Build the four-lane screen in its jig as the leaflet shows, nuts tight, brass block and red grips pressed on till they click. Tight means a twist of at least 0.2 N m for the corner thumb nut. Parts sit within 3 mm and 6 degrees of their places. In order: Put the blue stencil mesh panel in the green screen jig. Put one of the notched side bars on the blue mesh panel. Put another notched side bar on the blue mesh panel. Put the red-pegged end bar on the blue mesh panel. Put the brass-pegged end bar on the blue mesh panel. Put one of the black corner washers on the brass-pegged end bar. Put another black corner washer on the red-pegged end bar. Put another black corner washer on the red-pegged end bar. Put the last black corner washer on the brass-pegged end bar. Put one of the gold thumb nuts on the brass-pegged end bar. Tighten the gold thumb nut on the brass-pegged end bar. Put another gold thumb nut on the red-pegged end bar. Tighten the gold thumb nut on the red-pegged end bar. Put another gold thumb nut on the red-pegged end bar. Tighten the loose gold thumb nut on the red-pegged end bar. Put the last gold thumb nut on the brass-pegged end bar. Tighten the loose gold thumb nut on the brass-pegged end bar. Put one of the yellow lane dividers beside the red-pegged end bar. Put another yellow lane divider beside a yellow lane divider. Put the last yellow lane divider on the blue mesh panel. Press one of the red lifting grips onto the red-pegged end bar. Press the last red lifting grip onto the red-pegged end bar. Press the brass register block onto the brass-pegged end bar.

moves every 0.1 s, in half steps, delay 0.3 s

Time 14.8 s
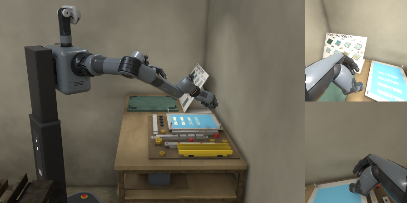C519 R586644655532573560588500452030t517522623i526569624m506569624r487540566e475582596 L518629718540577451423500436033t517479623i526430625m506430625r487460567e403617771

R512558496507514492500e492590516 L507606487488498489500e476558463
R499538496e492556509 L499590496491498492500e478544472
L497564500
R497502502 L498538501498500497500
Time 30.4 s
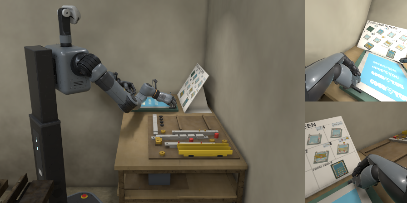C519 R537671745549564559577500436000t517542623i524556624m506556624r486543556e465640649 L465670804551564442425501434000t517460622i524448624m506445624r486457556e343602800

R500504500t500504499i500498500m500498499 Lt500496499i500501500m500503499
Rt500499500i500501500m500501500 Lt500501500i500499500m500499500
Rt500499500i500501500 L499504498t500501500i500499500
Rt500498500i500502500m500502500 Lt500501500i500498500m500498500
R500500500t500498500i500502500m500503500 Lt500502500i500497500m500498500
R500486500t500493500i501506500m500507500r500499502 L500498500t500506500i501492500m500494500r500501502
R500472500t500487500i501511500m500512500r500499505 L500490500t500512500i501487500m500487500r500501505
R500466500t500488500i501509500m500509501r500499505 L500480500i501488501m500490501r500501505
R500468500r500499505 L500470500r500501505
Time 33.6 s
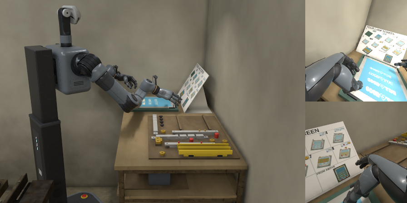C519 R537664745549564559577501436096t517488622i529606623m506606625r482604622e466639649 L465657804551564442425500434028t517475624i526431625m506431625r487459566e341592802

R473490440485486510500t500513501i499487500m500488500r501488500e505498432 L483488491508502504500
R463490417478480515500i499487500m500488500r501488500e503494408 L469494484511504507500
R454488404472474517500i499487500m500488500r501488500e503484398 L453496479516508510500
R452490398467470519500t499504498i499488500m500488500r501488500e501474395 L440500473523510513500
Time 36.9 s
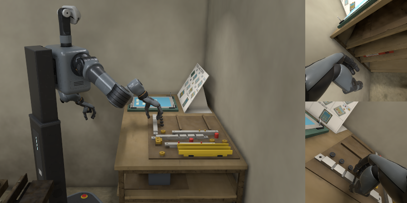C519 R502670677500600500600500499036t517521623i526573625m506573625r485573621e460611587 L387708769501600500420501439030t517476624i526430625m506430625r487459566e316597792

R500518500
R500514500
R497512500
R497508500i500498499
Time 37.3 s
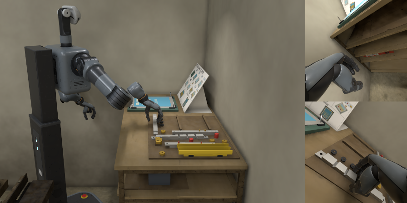C519 R502675677501600500600499500036t517521623i526573625m506573625r485573621e459613588 L387707769501600500420501439030t517476624i526430625m506430625r487459566e316597792

hold
Rm500499499
Rm500499500
hold
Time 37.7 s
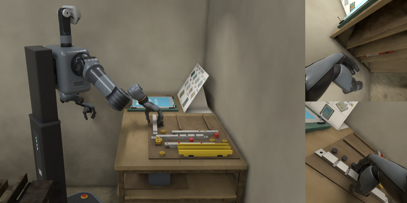C519 R502677677501600500600499500037t517521623i526574625m506574625r485574621e459615588 L387708769501600500420501439030t517476624i526430625m506430625r487459566e316597792

Rt500502500i500501500m500497500r500497500
Rt500505500m500495500r500495500
Rm500499500r500498500
Rt500504500m500501500r500501500
Rt500503500
Rt500503500
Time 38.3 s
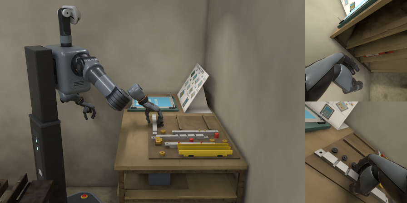C519 R502677677501600500600499500034t517522623i526574624m506572625r485571621e459615588 L387707769501600500420501439030t517476624i526430625m506430625r487459566e316597792

Rt500503500
Rt500503500
Rt500503500
hold
Rt500503500
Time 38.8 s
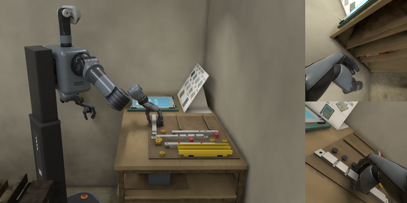C519 R502677677501600500600499500029t517528623i526574624m506572625r485572621e459615588 L387707769501600500420501439030t517476624i526430625m506430625r487459566e316597792

hold
Rt500503500
hold
Rt500503500
Rt500504498i500497500m500497499r500499500
Rt501514495i499491499m500495498r500497499
Rt503523490i499486497m500492497r500496499
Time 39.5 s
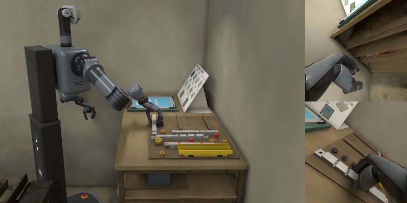C519 R502677677501600500600499500024t517533624i526574624m506573625r485572621e459615588 L387707769501600500420501439030t517476624i526430625m506430625r487459566e316597792

Rt503525489i499486496m500491497r500495499
hold
R500498500
Ri499487497
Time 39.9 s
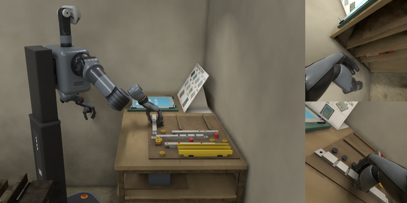C519 R502677677501600500600499500019t517536622i526571624m506571624r485571621e459615588 L387707769501600500420501439030t517476624i526430625m506430625r487459566e316597792

hold
R500496500
R500484500
R500470500
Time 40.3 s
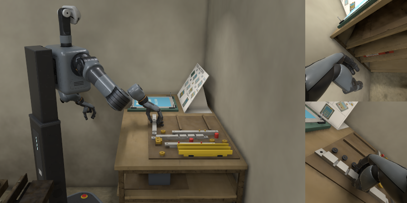C519 R502677677501600500600499500018t517536622i526571624m506571624r485571621e459615588 L387707769501600500420501439030t517476624i526430625m506430625r487459566e316597792

R500464500
R498466501
R498478501
R500492500e504490499
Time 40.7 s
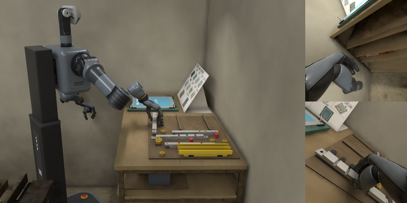C519 R502673677501600500600499500018t517536622i526571624m506571624r485571621e459613588 L387707769501600500420501439030t517476624i526430625m506430625r487459566e316597792

hold
hold
hold
hold
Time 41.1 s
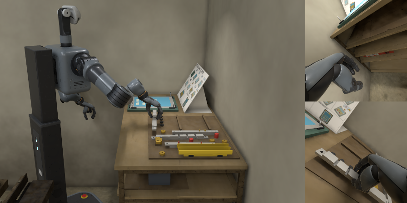C519 R502669677501600500600499500018t517536622i526571624m506571624r485571621e460611588 L387707769501600501420501439030t517476624i526430625m506430625r487459566e316597792

B500500505
B500500519
Rt503523491 B500500538
B500500554
R498496504 L496500501 B500500560
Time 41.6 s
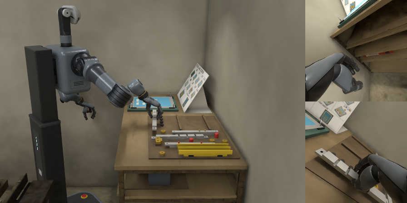C519 R502669678501600500600499501018t517536622i526571624m506571624r485571621e461611588 L386707769501600501421501439030t517476624i526430625m506430625r487459566e315597792

R498498504 B500500557
B500500547
B500500530
R502498496 B500500512
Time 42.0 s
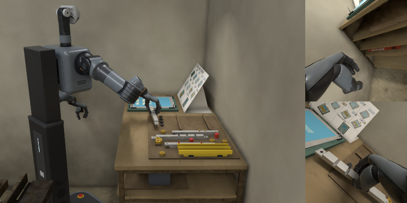C519 R500669700501600500599499517018t517536622i526571624m506571624r485571621e472611602 L371707771501600501432501427030t517476624i526430625m506430625r487459566e299597783

R502498496 L503500500
hold
hold
hold
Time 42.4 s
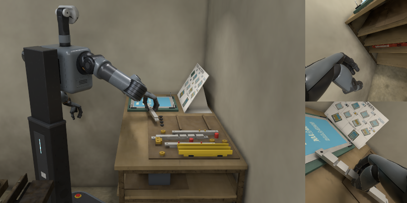C519 R497669710501600500597499525018t517536623i526571624m506571624r485571621e478611613 L363707771501600501438501422030t517476624i526430625m506430625r487459566e288597776

hold
R500492516500494500500
R500484538500486500500
R501474566500476500500
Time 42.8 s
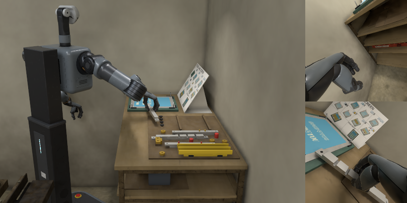C519 R497669709501600500597499524018t517536623i526571624m506571624r485571621e478611612 L363708771501600501437501422030t517476624i526430625m506430625r487459566e288597776

R502466590500468500500
R501466607500458500500
R500470615502452499500
R499476621502448499500
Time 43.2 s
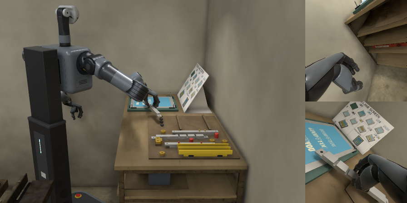C519 R498665720501600500593499537018t517536623i526571624m506571624r485571621e481613617 L363707771501600501437501422030t517476624i526430625m506430625r487459566e289597776

R499482621502446499500e524500585
R502486621502444499500
R502488621503444500500
R500490622503444500500
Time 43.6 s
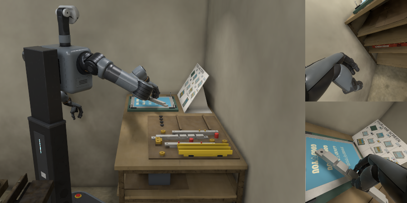C519 R498660745501600500573499568018t517536623i526571624m506571624r485571621e486617635 L363707771501600501437501422030t517476624i526430625m506430625r487459566e288597776

R500492622503446500500
R499496621503448500500
R500498620503452500500
R500500610504458499500
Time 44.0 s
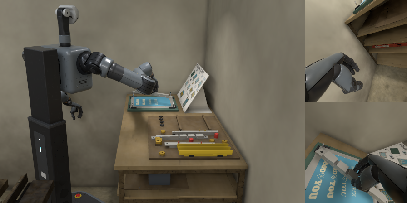C519 R498658772501600500539500592018t517536623i526571624m506571624r485571621e490616656 L363707771501600501437501422030t517476624i526430625m506430625r487459566e288597776

R501504594504466499500
R500514561502478499500
R501518530502488499500
R502514506
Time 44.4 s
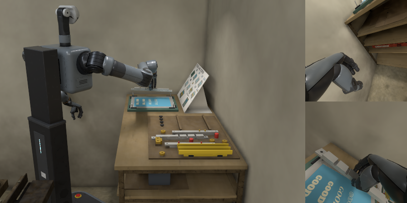C519 R498658797500600501505499600018t517536623i526571624m506571624r485571621e487611681 L363708771501600501437501422030t517476624i526430625m506430625r487459566e288597776

R502504499
hold
hold
hold
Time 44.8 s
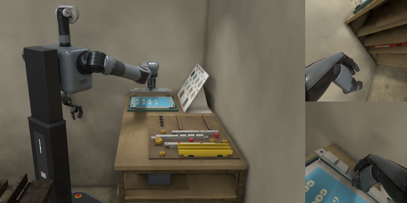C519 R498661803500600502497498600018t517536623i526571624m506571624r485571621e482610691 L363708771501600501437501422030t517476624i526430625m506430625r487459566e288597776

hold
hold
hold
hold
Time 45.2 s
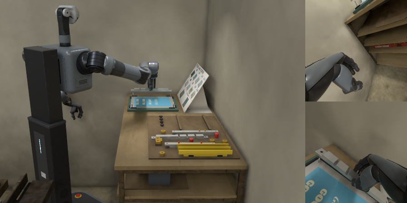C519 R498661803500600502497498600018t517536623i526571624m506571624r485571621e482610691 L363708771501600501437501422030t517476624i526430625m506430625r487459566e288597776

R502500499
R503502498
R505508496500498500500
R505510496
R503512498
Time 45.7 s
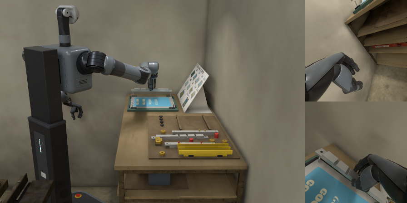C519 R498662803500600502497498600018t517536623i526571624m506571624r485571621e482610691 L363708771501600501437501422030t517476624i526430625m506430625r487459566e288597776

R499512498
R499510498
R500506500
hold
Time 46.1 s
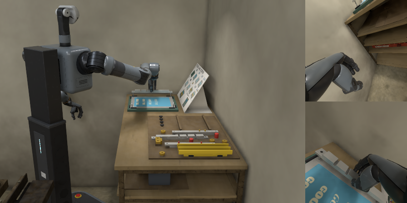C519 R499664803500600502496498600018t517536623i526571624m506571624r485571621e482611691 L363708771501600501437501422030t517476624i526430625m506430625r487459566e288597776

hold
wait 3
R500504500
R500510500
R499520498
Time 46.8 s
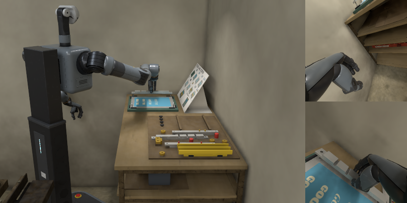C519 R499666803500600502496498600018t517536623i526571624m506571624r485571621e481611691 L363708771501600501437501422030t517476624i526430625m506430625r487459566e288597776

R499524498
R500524500
R500518500
R499512498
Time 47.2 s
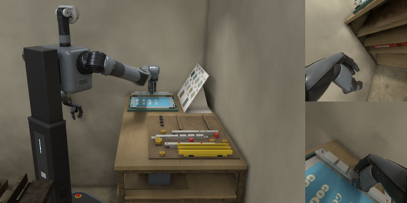C519 R499669803500600502496498600018t517536623i526571624m506571624r485571621e481612691 L363708771501600501437501422030t517476624i526430625m506430625r487459566e288597776

R499506498
R500502500
hold
hold
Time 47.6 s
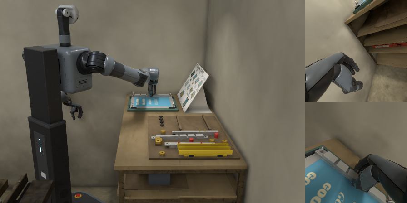C519 R499673803500600502496498600018t517536623i526571624m506571624r485571621e479614692 L363708771501600501437501422030t517476624i526430625m506430625r487459566e288597776

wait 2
Rt502512496i500493498m500496499r500498499
Rt500499500i500499500m500499500r500499500
Ri500501500m500501500r500501500
Rt500499500i500502500m500502500r500502500
Rt500499500i500502500m500503500r500503500
Rt500498500i500503500m500503500r500503500
R500498500t500485500i501508500m500508500r499508500
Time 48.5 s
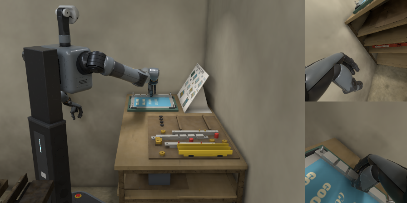C519 R499673803500600502496498600022t517534623i526572624m506572624r485571621e479614692 L363708771501600501437501422030t517476624i526430625m506430625r487459566e288597776

R500496500t500484500m500506500r499506500
R500480500i500504500m500503500r500503500
R501464492500504500500t500494500i500499500m500499500r500499500
R512466454500522500500i500497500m500498500e537496440
R522478411500542500500e546510397
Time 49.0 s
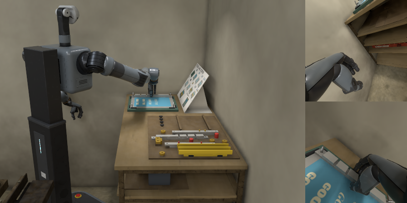C519 R499673803500600502496498600040t517523623i527579624m506579624r485579621e479614692 L363708771501600501437501422030t517476624i526430625m506430625r487459566e288597776

R528488384500552503500
R530494374500554503500
R530500374498556501500
R529500375498560501500
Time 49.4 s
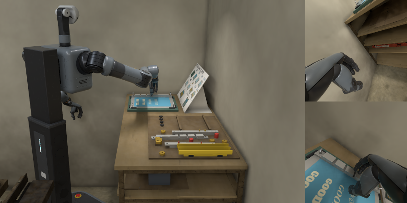C519 R501666793501600502513498599045t517517623i526578624m506578624r485578621e486614680 L363708771501600501437501422030t517476624i526430625m506430625r487459566e288597776

R530500374498564501500
R532500373498566501500
R532502373498566501500
R532502373497568500500
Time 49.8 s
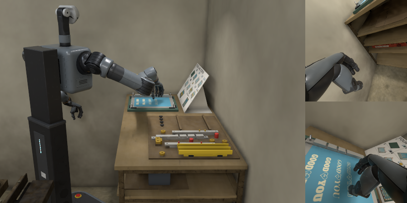C519 R508665766500600502553498585045t517516623i526578624m506578624r485578621e489617653 L363707771501600501437501422030t517476624i526430625m506430625r487459566e288597776

R533502374497570500500e487484432
R533500374498572501500
R532500373498572501500
R530502371497572502500
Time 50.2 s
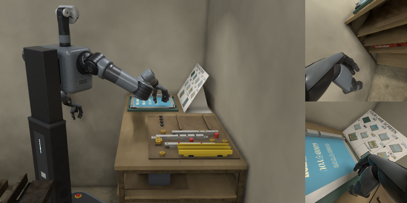C519 R514665738501600502587498549045t517516623i526578624m506578624r485578621e486617634 L363707771501600501437501422030t517476624i526430625m506430625r487459566e288597776

R532502373497572502500
R532502373497572500500e480486455
R532502373497572500500e478486456
R532502373498572501500e475490459
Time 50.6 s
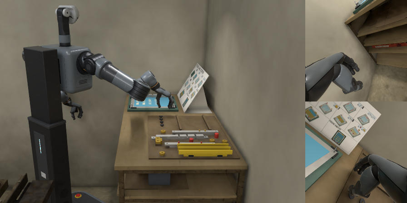C519 R521665711501600502600499498045t517516623i526578624m506578624r485578621e482613620 L363708771501600501437501422030t517476624i526430625m506430625r487459566e288597776

R532502373497570502500
R532504370497568502500
R532504370498564501500
R532504370498562501500e472500471
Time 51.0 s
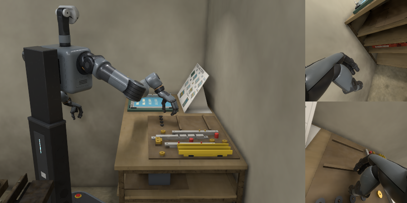C519 R528665683501600502585500447045t517516623i526578624m506578624r485578621e476610610 L363707771501600501437501422030t517476624i526430625m506430625r487459566e288597776

R530504371498562501500e483476472
R529506372497558500500e492458473
R529506382497552500500e495466481
R526510398498546501500
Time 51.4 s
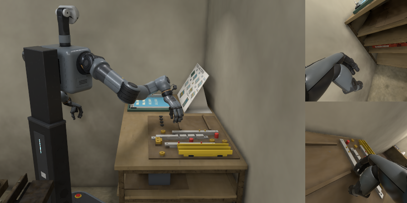C519 R535666652500600501545501411045t517516623i526578624m506578624r485578621e469609601 L363707771501600501437501422030t517476624i526430625m506430625r487459566e288597776

R516516434498532501500
R505522468498518501500
R501514489499508498500
hold
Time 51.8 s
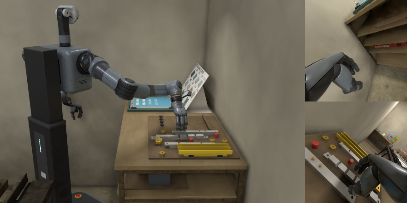C519 R540667630501600501513501401045t517516623i526578624m506578624r485578621e468605598 L363707771501600501437501422030t517476624i526430625m506430625r487459566e288597776

hold
hold
hold
hold
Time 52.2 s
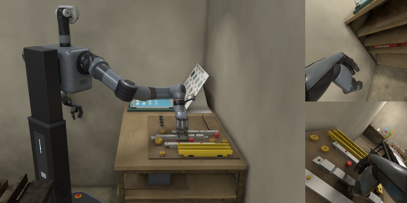C519 R541670626501600500504500400045t517516623i526577624m506578624r485578621e467607598 L363707771501600501437501422030t517476624i526430625m506430625r487459566e288597776

hold
R502506503
R504514505
R504520505
R502522503
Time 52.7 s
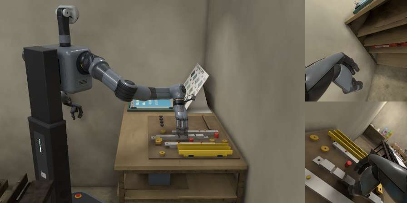C519 R541670626501600500504500400045t517516623i526578624m506578624r485578621e467607598 L363707771501600501437501422030t517476624i526430625m506430625r487459566e288597776

R501522502
R500520500
R500514500
R500510500
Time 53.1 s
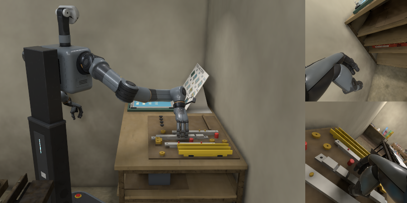C519 R542674627501600500504500400045t517516623i526578624m506578624r485578621e468608600 L363707771501600501437501422030t517476624i526430625m506430625r487459566e288597776

hold
hold
hold
Rt500504500i500496500m500496500r500495500
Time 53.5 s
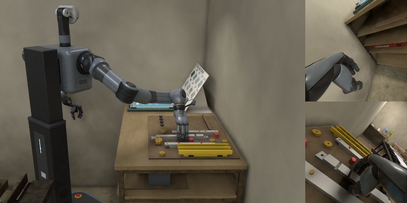C519 R542677627501600500504500400044t517517623i526578624m506578624r485578621e468610601 L363707771501600501437501422030t517476624i526430625m506430625r487459566e288597776

hold
Rt500504500i500496500m500496500r500495500
Rt500503500i500496500m500496500r500495500
Rt500503500i500496500m500496500r500495500
Rt500503500m500496500r500495500
Rt500503500i500497500m500496500r500495500
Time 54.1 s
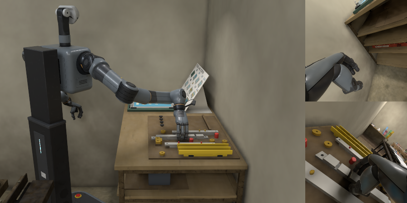C519 R542677627501600500504500400037t517520623i526574624m506574624r485573621e468610601 L363707771501600501437501422030t517476624i526430625m506430625r487459566e288597776

Rt500503500i500497500m500496500r500495500
Rt500503500i500497500m500496500r500499500
Rt500504500i500497500m500496500r500501500
Rt500504500i500497500m500496500r500501500
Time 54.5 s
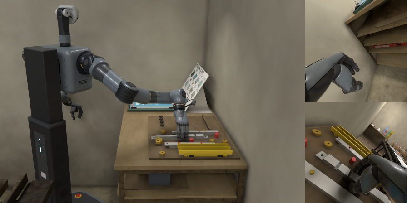C519 R542677627501600500504500400029t517523623i526570624m506569624r486567621e468610601 L363707771501600501437501422030t517476624i526430625m506430625r487459566e288597776

Rt500504500i500497500m500501500
Rt500499500i500501500m500499500
Rt501509498i500496499m500496499r500498499
Rt502520494i499489497m500492498r500497499
